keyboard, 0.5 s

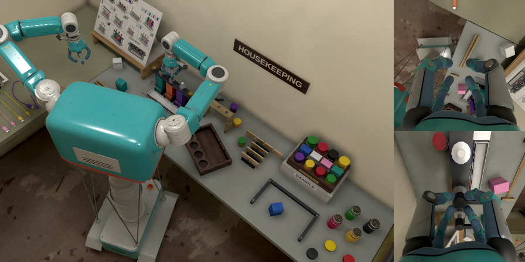R -72 1355 1263, 0 100 1, -100 0 -8, 27, tips 0 -20 123, 21 0 123, 0 20 123, -20 0 123. L -509 1274 1267, 1 100 0, -43 0 90, 35, tips 0 24 123, 24 0 123, 0 -24 123, -24 0 123. Base. Camera 1545, 3 83 56, 100 -4 0

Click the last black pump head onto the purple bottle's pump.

R> d64 r14 s6 e8 l2 z2 middle 0 1 1 ring -1 0 -1
